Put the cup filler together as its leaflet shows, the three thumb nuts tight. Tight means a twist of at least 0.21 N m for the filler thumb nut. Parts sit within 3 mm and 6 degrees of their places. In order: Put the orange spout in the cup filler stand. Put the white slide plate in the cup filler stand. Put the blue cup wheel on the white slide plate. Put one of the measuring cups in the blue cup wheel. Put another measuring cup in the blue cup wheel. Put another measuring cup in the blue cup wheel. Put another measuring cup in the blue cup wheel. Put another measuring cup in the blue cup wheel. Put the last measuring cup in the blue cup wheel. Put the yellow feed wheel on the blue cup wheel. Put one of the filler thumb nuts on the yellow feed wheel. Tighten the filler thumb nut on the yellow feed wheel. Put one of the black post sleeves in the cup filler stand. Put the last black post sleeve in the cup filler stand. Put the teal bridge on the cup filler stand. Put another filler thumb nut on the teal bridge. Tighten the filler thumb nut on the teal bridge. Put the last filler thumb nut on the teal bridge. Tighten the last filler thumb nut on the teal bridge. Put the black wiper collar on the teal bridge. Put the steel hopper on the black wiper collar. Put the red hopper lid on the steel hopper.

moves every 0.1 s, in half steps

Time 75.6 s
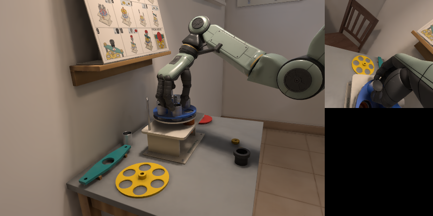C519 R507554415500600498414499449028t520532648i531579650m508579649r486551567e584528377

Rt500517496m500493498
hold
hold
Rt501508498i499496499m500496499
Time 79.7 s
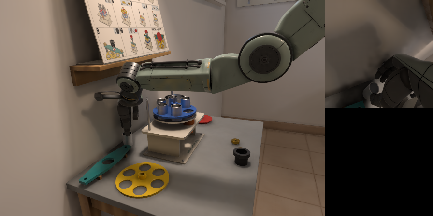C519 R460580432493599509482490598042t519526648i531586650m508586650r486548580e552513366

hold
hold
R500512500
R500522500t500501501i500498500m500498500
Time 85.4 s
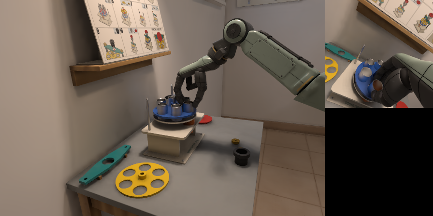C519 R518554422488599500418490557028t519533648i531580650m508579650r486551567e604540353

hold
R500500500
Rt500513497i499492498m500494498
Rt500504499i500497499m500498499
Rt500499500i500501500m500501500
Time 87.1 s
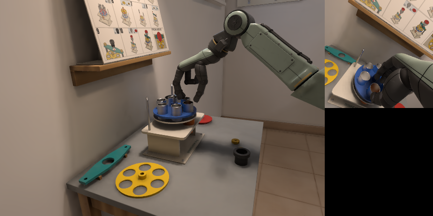C519 R518547420488599500418490556037t519528649i530584650m508584650r486548578e603539355

R491468472500494498500
R489482473500494498500
R493492484
hold
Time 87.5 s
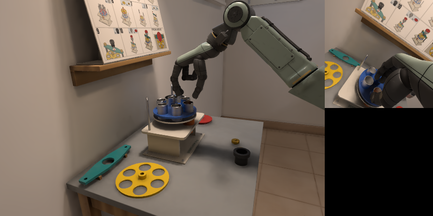C519 R516543416489599500416490553037t519528649i530584650m508584650r486549580e601539355

hold
hold
Rt500496501i499506501m500495497
R498500500t500484502i497520502m499480484
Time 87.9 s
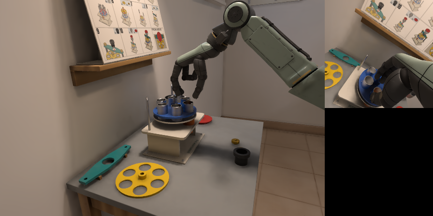C519 R516543416488599500416490553039t519526649i530587651m508581648r486549580e601539355

Rt501472501i494529501m499472464
Rt501468499i493530498m500477453
Rt500474497i493522496m501489459
Rt500484497i495513497m501497481
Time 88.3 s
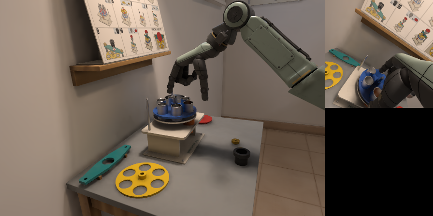C519 R516543416488599500416490553077t520492649i522622649m508553596r486549580e601539355

Rm500498492
Rm500499495
R498498498t500506501i500499500
R492494490500496498500t500510501i500497501
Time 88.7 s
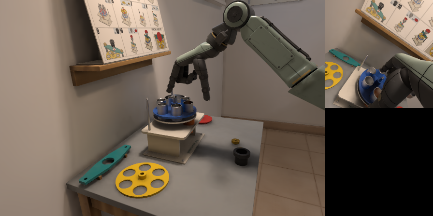C519 R516543415489599500416491553077t520490648i520621650m508552590r486549580e601539355

R485492481500494498500t500512501i500494501
R477504471500492498500t500511500i500493500
R474518466500490498500t499511500i499491500
R474526466500490498500t499511500i499491500
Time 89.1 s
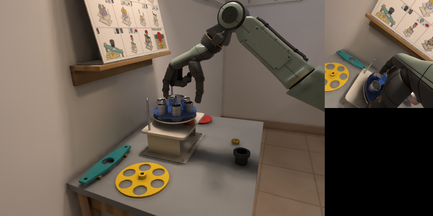C519 R511545409491600499412492547058t519505649i520612650m508552589r486549580e599539354

R473528468500490498500t500510496i499490500
R473530470500490498500t501511489i500490497
R473532470500492498500t502510484i500491493
R475532471500492498500i501491488
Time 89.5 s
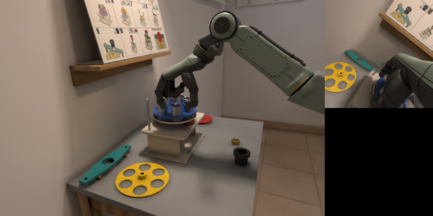C519 R505552402493600499409494541037t521519636i519598645m508552589r486549580e599539352

R475534473500492500500t502506490i502491485
R474534475498492500500t501507495i502491487
R474534475500492498500t501508497i502491493
R472536474500492498500t500503499i501497497
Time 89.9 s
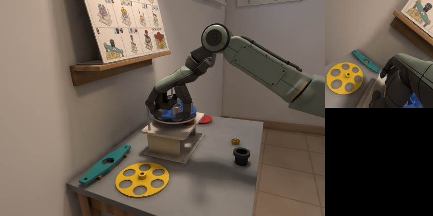C519 R500559397494600499407495536025t522526629i522588631m508552589r486549580e599539350

R474536477500494498500t500500499i500497499
R474534479500494500500i501497500
R474536479500492500500t500501500i500497500
R474536477500492498500t500501500i500499500
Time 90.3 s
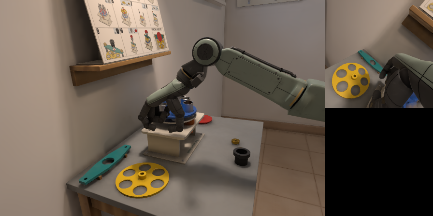C519 R493568392496600499405497530022t522527629i523583631m508552589r486549580e598539350

R474536479500494498500t500504500i500497499m500500499r500500499
R474536479500494498500t500501500i500499500m500501500r500499500
R474538479502494500500i500499500
R476538479502494500500t500501500i500501500m500500501r500500501
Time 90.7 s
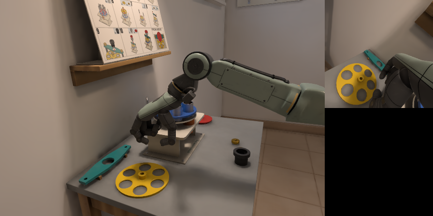C519 R487576387497600499403498525020t522529629i523582630m508553589r486548580e595539349

R476538479500492498500t500501500
R476538479500492498500
R476538479500494500500
R475538481500494500500
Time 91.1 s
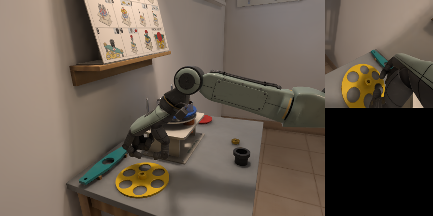C519 R482585383499600500402499520019t522530629i523583630m508552590r486548580e592538349

R477538481500494498500
R481536484500496498500
R484530489502496500500
R491516492
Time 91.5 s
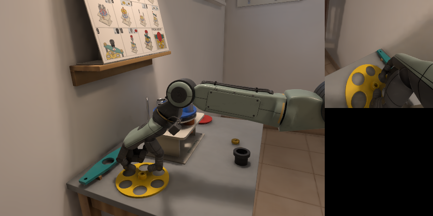C519 R478592380500600500401500517019t522530629i523583630m508552590r486548580e589537349

hold
hold
R500500500
R500502500
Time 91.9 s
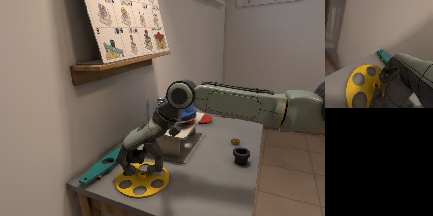C519 R478592379500600501401500517019t522530629i523583630m508552590r486548580e589537349

R500510500
R500518500t500502500i500499500
R500518500t500505500i500495500
R500516500t500508500i501492500
